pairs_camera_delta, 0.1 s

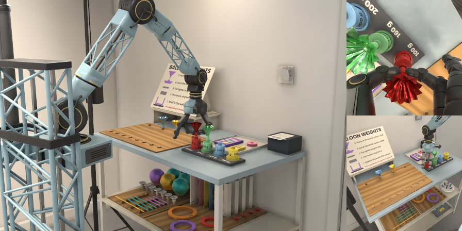R 107 91 2046, 1 98 20, -99 -2 15, 9, tips 0 -20 157, 30 95 176, 0 12 159, -30 95 176. Camera 584, -1 -98 -20

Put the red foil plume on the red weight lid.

position x=+0 y=+1 z=+0 rotation rx=+0.0 ry=+0.0 rz=-0.1 grip=-9 thumb thumb_x=+0 thumb_y=+5 thumb_z=-2 index index_x=+0 index_y=+0 index_z=+0 middle middle_x=+0 middle_y=-8 middle_z=-4 ring ring_x=+0 ring_y=+0 ring_z=+0
